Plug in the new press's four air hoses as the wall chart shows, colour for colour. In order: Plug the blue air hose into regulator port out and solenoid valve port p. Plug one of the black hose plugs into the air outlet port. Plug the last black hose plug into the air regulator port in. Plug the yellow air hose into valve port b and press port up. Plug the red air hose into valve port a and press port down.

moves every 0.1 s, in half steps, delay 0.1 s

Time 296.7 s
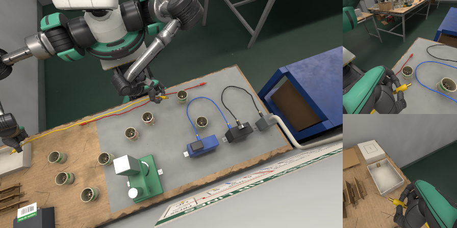C567 R321659282496585448419528552000t518536606i518557608m507545563r490542556l478542551e299620362 L476659335537587469468480407000t518464605i519443608m507455563r490457556l478458551e502589380

R606474516493482496500 L569476503493518498500
R608478519494482494500 L571478505493516498500
R608480519494482494500 L569478503493516498500
R608480519494482494500e529464467 L571478505493516498500
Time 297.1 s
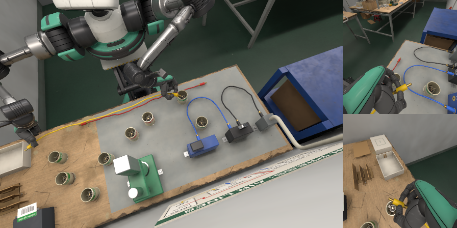C567 R344653285506582444414533539000t518536606i518557608m507545563r490542556l478542551e302615358 L491654335533585459455476414000t518464605i519443608m507455563r490457556l478458551e512586391

R610480517494484494500e536456463 L571478505494516500500
R610478517495484491500e543458462 L571476505494516500500
R610478517496482493500e546462462 L572476503493516498500
R610478517496482493500e552462462 L569478503493518498500
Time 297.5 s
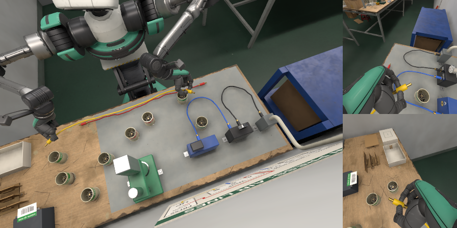C567 R368649288517579441412538527000t518536606i518557608m507545563r490542556l478542551e310607350 L506649336528583451445472421000t518464605i519443608m507455563r490457556l478458551e522586403

R609478516496484493500e556462463 L569478503494518500500
R609480516497482491500e559464466 L565480502496516498500
R606482513497480491500 L558484497497516497500
R600488504500478494500 L534500481504520496500
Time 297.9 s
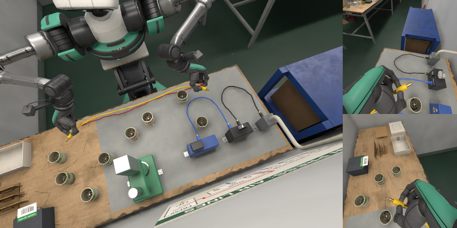C567 R392644291528576442411543514000t518536606i518557608m507545563r490542556l478542551e322599342 L520645336521581445435469430000t518464605i519443608m507455563r490457556l478458551e530590416

R595498493506474497500 L505522459516524491500
R591506480510470499500 L476540440527526485500
R586514471513468502500 L458550427532528481500
R584516470513466502500 L450556424532528478500
